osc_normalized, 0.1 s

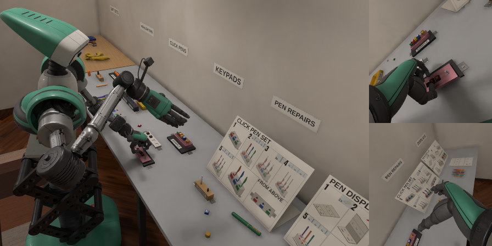R 477 -292 408, 66 46 -59, 43 -88 -20, 96, tips 15 -12 123, 21 106 124, 4 106 125, -13 107 122, -28 104 102. L 377 -47 26, 0 0 -100, -97 -26 0, 11, tips 18 -29 106, 17 -66 108, 7 -44 64, -10 -42 57, -22 -41 52. Base. Camera 223 -1138 919, 27 79 -54, 95 -29 6

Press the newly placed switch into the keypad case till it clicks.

[0.000, 0.000, 0.000, 0.000, 0.000, 0.000, -1.00, 0.000, 0.000, 0.000, 0.000, 0.000, 0.000, 0.000, 0.000, 0.000, 0.000, 0.000, 0.000, 0.000, 0.000, 0.000, 0.001, -0.001, 0.003, 0.000, 0.000, 0.000, 0.79, 0.000, 0.000, 0.000, 0.000, 0.000, 0.000, 0.000, -0.004, 0.009, 0.000, 0.000, 0.031, 0.001, 0.010, 0.018, 0.000, 0.000, 0.000]
